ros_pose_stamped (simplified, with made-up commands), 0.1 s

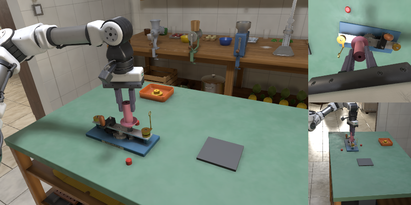R 571 -199 129, 0 1 -100, -21 98 1, 25. Base. Camera 51 -495 458, 82 33 -47, 34 -94 -6
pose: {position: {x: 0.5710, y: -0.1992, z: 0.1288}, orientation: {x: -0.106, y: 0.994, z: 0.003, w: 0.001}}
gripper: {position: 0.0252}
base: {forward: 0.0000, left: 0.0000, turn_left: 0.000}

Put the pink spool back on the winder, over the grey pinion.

pose: {position: {x: 0.5710, y: -0.2002, z: 0.1248}, orientation: {x: -0.105, y: 0.994, z: 0.002, w: 0.000}}
gripper: {position: 0.0001}
base: {forward: -0.0002, left: 0.0001, turn_left: 0.000}
